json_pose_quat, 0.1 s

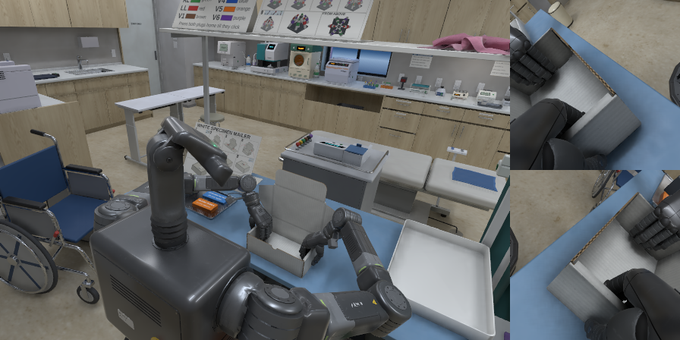R 510 -126 25, 2 -13 -99, -11 99 -13, 4, tips 17 48 121, 22 68 125, 4 66 124, -12 64 121, -27 68 109. L 508 118 18, -1 8 -100, 17 98 8, 3, tips 16 -43 123, 22 -62 124, 4 -60 124, -12 -58 121, -27 -61 109. Base. Camera -287 -373 788, 75 48 -45, 56 -83 4
{"right": {"position": [0.510, -0.126, 0.025], "rotation": [0.007, -0.058, 0.996, -0.064], "gripper": 0.004, "thumb": [0.017, 0.048, 0.121], "index": [0.022, 0.068, 0.125], "middle": [0.004, 0.066, 0.124], "ring": [-0.012, 0.064, 0.121], "little": [-0.027, 0.068, 0.109]}, "left": {"position": [0.508, 0.118, 0.018], "rotation": [0.008, -0.086, -0.995, -0.041], "gripper": 0.003, "thumb": [0.016, -0.043, 0.123], "index": [0.022, -0.062, 0.124], "middle": [0.004, -0.060, 0.124], "ring": [-0.012, -0.058, 0.121], "little": [-0.027, -0.061, 0.109]}, "base": [0.000, 0.000, 0.000]}

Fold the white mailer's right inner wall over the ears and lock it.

{"right": {"position": [0.514, -0.126, 0.023], "rotation": [0.007, -0.069, 0.996, -0.060], "gripper": 0.000, "thumb": [0.018, 0.063, 0.113], "index": [0.021, 0.060, 0.123], "middle": [0.004, 0.063, 0.122], "ring": [-0.012, 0.061, 0.120], "little": [-0.027, 0.069, 0.109]}, "left": {"position": [0.508, 0.117, 0.017], "rotation": [0.005, -0.077, -0.996, -0.040], "gripper": 0.000, "thumb": [0.018, -0.075, 0.104], "index": [0.021, -0.045, 0.118], "middle": [0.005, -0.051, 0.121], "ring": [-0.012, -0.055, 0.120]}}
